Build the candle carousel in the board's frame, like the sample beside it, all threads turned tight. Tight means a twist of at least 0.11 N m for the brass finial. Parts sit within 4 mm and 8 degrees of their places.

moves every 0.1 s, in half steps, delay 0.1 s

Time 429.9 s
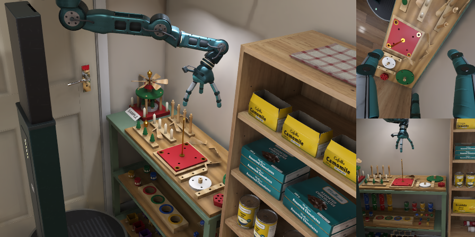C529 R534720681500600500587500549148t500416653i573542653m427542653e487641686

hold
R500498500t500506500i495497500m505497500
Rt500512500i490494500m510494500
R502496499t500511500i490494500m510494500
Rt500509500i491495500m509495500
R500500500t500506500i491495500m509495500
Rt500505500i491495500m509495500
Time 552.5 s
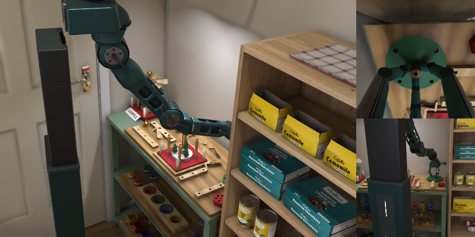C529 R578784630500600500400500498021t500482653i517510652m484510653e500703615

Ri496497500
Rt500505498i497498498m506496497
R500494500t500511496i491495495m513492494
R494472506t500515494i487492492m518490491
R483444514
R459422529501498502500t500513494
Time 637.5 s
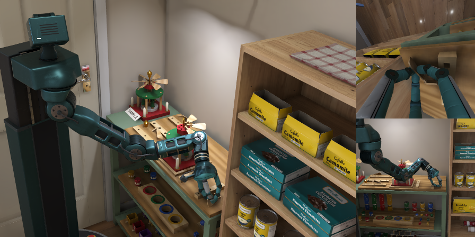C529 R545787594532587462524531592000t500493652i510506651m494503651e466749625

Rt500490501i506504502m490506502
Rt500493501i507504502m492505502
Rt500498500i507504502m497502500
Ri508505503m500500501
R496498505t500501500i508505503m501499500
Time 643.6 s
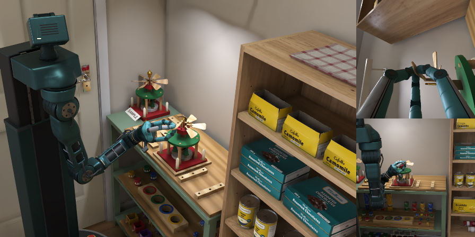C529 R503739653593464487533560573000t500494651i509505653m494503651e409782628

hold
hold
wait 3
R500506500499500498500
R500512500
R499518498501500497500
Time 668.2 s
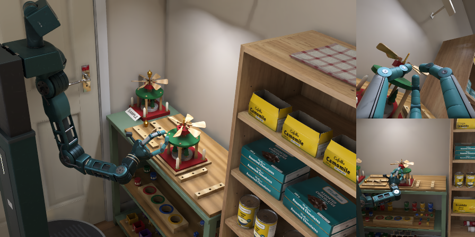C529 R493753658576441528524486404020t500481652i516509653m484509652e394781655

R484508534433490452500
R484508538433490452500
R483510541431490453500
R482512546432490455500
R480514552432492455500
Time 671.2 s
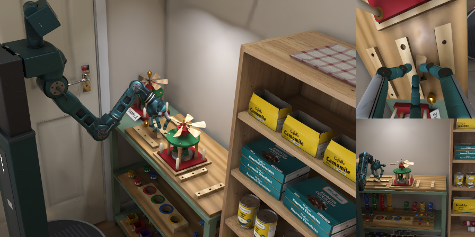C529 R489780717522597501405521523021t500481653i516509653m484509652e417769691

R497518504502504499500
R490512507504512498500
R483508511504520500500
R477506517505524502500
R475508521505528502500
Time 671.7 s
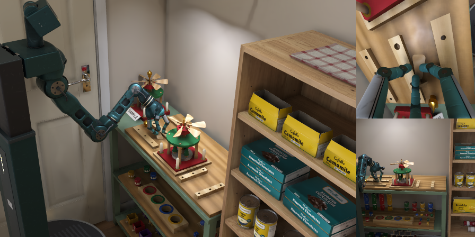C529 R487784719523597501408522531020t500481653i516509653m485509652e415770691

R476510522505528502500i501500500
R477512521505526502500m497502502
R480512518505522502500m495503503
R483510514503518501500
R489506508503512501500
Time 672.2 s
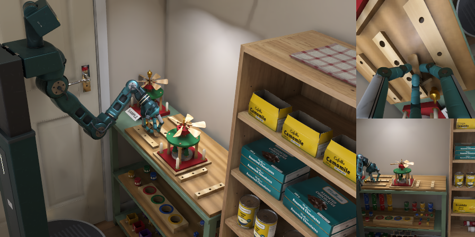C529 R481785724523597501417519553020t500481653i516509652m485509652e413769695

R493500504503508501500m499500500
R496492502m499500500
R499482503m500500499
R501472502m501500500
R502468499
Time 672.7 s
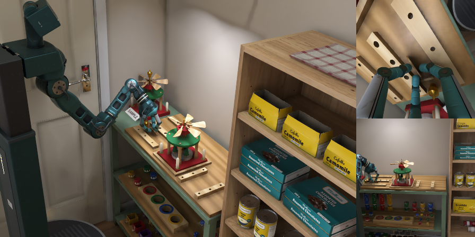C529 R479784725523597501421518558021t500481653i516509652m483510653e413768697

R501470497
R499476498
R500488500
hold
R500500500
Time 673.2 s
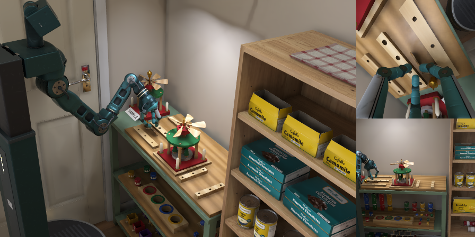C529 R479778725523597501421518558021t500481653i516509652m484509653e415766699

hold
R499500498
R496506484501498497500
R495510469501498493500
R495508473
R496502488501500497500
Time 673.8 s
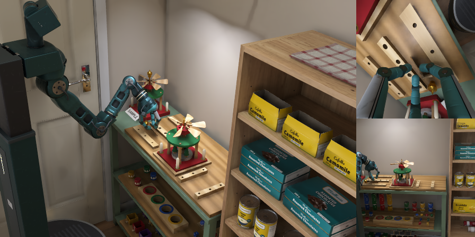C529 R479779721525597502421520558021t500481653i516509652m484509653e413768696

hold
hold
hold
hold
R511520503501500502500
R522538506
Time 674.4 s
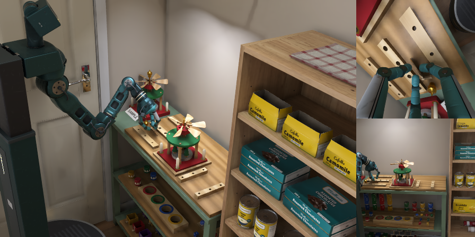C529 R479779720526597502421520558021t500481653i516509652m484509653e412769695

R523540505503500501500
R515528503
R507516501
hold
hold
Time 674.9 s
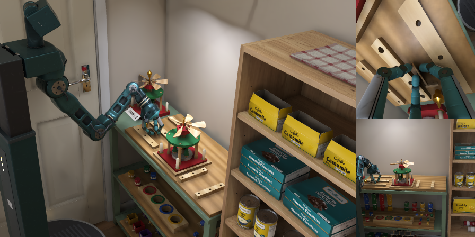C529 R483787721525597504421518558021t500481653i516509653m484509653e412770693

Rt500503500i498499500m503498500
Rt500505500i496497500m505497500
Rt500505500
Rt500505500i495497500m505497500
Rt500505500i495497500m505497500
Rt500505500i495497500m505497500
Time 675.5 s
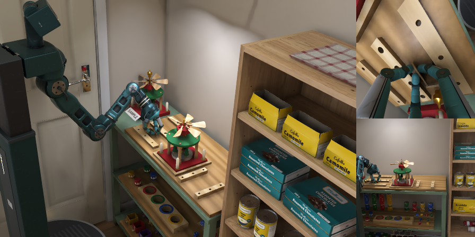C529 R483787722525597504421518558010t500487653i512507653m489507653e412770693

Rt500506499i499500499m506497499
Rt500506500
Rt500505497i491495495m508495495
R500500500t500512492i479488488m518490487
Rt500520486i470483479m527485478
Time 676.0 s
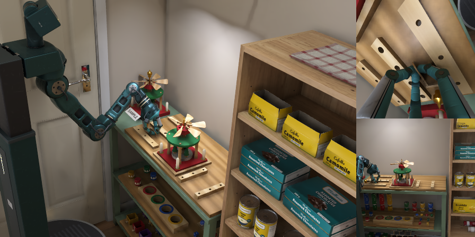C529 R483787722525597504421518558003t500492653i511507653m493504653e412770693

Rt500521485i470483476m528484476
Rt500515491i476486484m521488484
Rt500514492i478487485m520489485
hold
hold
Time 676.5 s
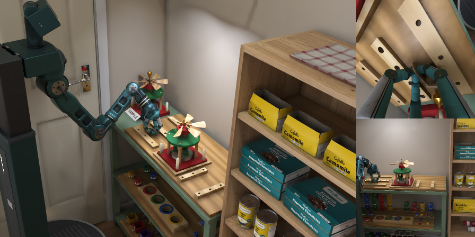C529 R483787722525597504421518558000t500494651i509505653m494503652e412770693

R502472504502500499500
R511450512504502495500
R542460543506506494500
R571488573508510493500
R577506588507508487500
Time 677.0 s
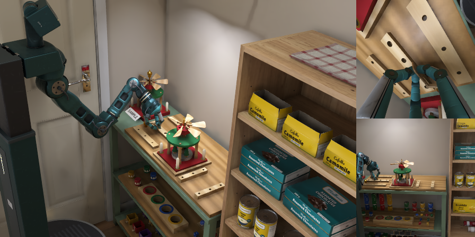C529 R486780725527596506422519560000t500493651i509505653m494503652e416766697

R564512584504504482500t500516490i475486482m522487483
R541516562502500483500t500518488i473484479m525486480
R523516538502500487500t500520487i470483477m527484477
R511516517502500492500
R506512506t500515491i477486484m521488484
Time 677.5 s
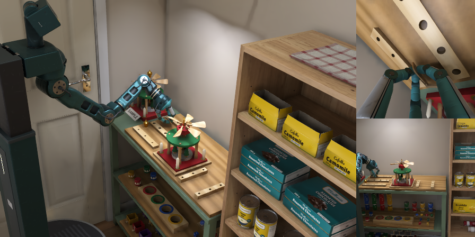C529 R500783743538592508427525564000t500494651i509505652m494503652e422757706

R501508502502500499500t500514492i478487485m520489485
hold
hold
hold
hold
R499506498
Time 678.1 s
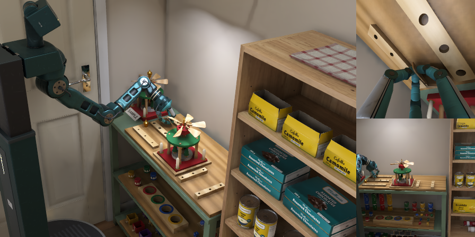C529 R501785744540591509427525564000t500494651i509505653m494503652e421758706

R499510498
R499512498
R500510500
hold
R500502500
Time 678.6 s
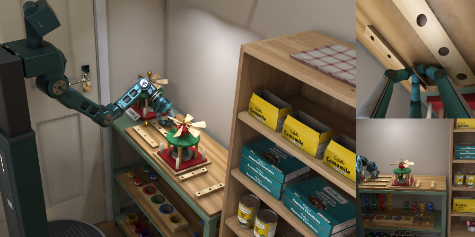C529 R501787744540591509427525564000t500494651i509505653m494503652e421759706

R500502500
hold
R500500500
hold
Rt500514492m519489486
Rt500508494i484491489m513493490
Rt500497499i496498496m500500497
Rt500490501i505503499m492505500
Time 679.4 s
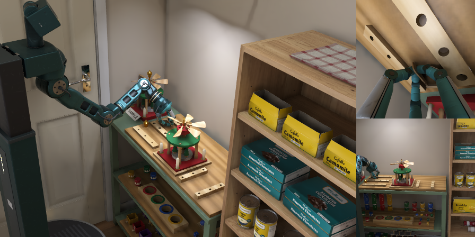C529 R501787744540591509427525564000t500493651i509505653m494503652e421759706

Rt500489502i506504500m490506501
Rt500490502i506504501m490506502
Rt500496501i503502501m495503501
Rt500499500m499501501
R497498499t500501499
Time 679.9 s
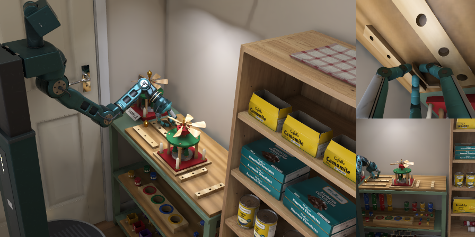C529 R501787744540591509427525564021t500481653i515509652m483510652e421759706

R492484498t500501500m501499500
R485470497503500501500t500501500
R484468495512504501500
R485474494521510500500
R491482491533518502500
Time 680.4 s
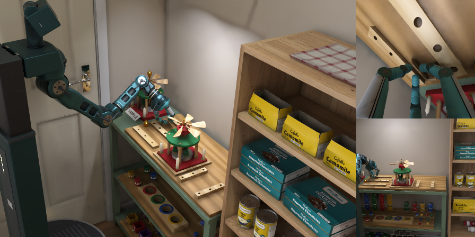C529 R498782743540591513429522567019t500482653i516509652m484509653e420759705

R492486493545526503500
R493490492552532504500
R493494492553534505500
R496494493554536507500
R496496493555538509500
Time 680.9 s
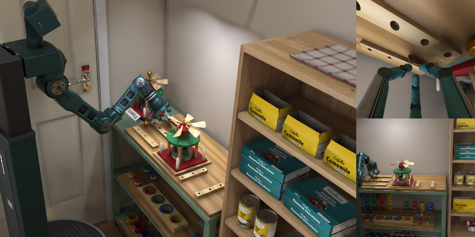C529 R496779742544581539449487585019t500482653i516509652m484509653e419764699

R499498494553540510500
R497500495551542511500
R499500494551542511500
R497502495551542514500
R499502494550542516500
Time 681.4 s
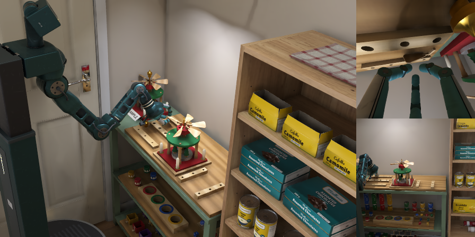C529 R496778741555563556484443580019t500482653i516509652m484509653e417768692

R500500496550544516500
R500500496548544517500
R498500496547546520500
R498500496549548523500
R500500496548548526500
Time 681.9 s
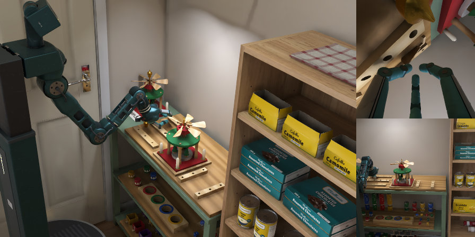C529 R496777740568548555523415547019t500482653i516509652m484509653e415771687

R503500496547548532500
R503500496547550536500
R503498496546550539500
R503498496543550542500
R504498495543548545500
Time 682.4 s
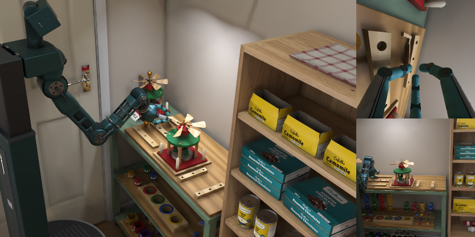C529 R496777739575551542559420492019t500482653i516509652m484509653e416771686

R504498495542546548500
R504498495543544550500
R504498498541544551500
R505498497541544551500
R504498495540544553500
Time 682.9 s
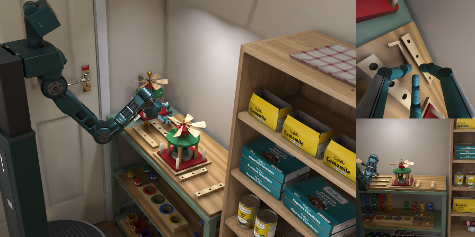C529 R497777738564569535571463441019t500482653i516509652m484509653e422768684

R504498495540542553500
R504500495541542551500
R504502495541542551500
R505502497540542553500
R506504499540542553500
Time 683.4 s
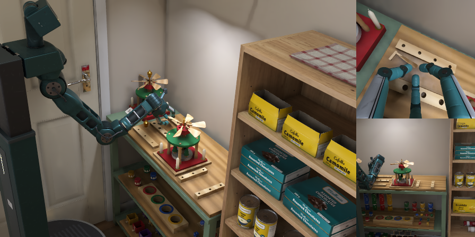C529 R498778737542581541546520414019t500482653i516509652m484509653e426766680

R506508499539540552500
R505512502533532544500
R507512505524524532500
R505510504514514517500
R501504502
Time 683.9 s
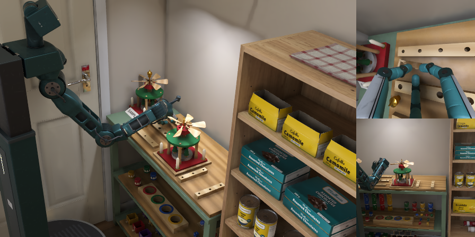C529 R499780738524580554506555417019t500482653i516509652m484509653e427767676

hold
hold
R507518512500494500500
R512532523500488500500
R513534525
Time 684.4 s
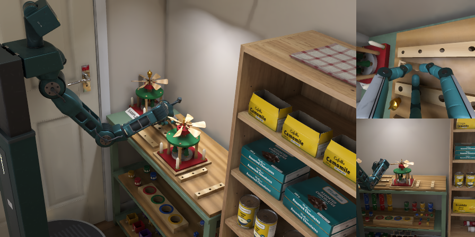C529 R500782740522580556507556417019t500482653i516509652m484509653e427767676

R508526519
R503514510
hold
R500500500
Rt500503500i498499500m503498500
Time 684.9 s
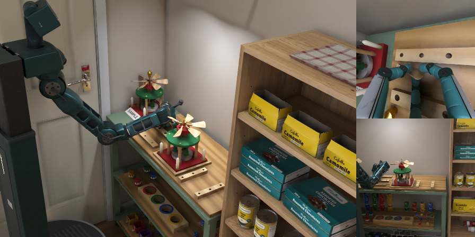C529 R501787743521580556509556417019t500482653i516509652m484509653e429765678

Rt500505500i496498500m505497500
Rt500505500i496497500
Rt500505500i495497500m505497500
Rt500505500i495497500m505497500
Rt500505500i495497500m505497500
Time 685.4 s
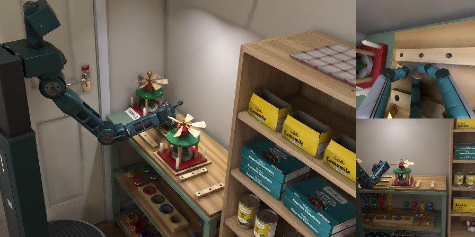C529 R501787743521580556509556417008t500488653i511506653m490506653e429765678

Rt500500499i495497500m501500499
Rt500499499i494497499
Rt500510495i489494493m514492492
Rt500518491i479488484m525486484
Rt500524486i473484476m532482475
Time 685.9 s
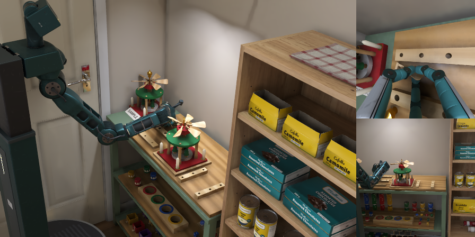C529 R501787743521580556509556417001t500492651i506504652m490506653e429765678

hold
hold
R498480496
R499464494
R499470494
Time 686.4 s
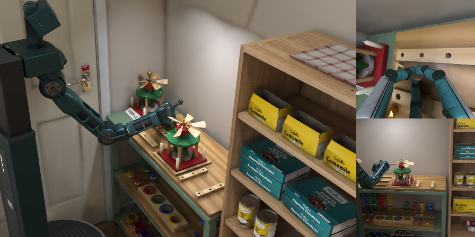C529 R501784743521580556509556417000t500494651i506503652m491505653e429765678

R499490498498498501500
hold
hold
hold
R500492500e497494499
